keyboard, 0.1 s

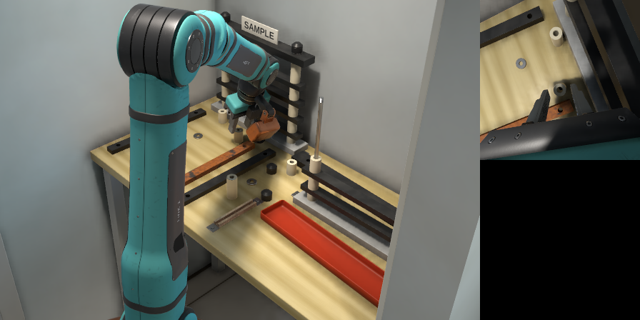R 4 892 1441, -19 93 30, 84 0 54, 41. Camera 945, 0 57 82, 100 0 0

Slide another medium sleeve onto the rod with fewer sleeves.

> f7
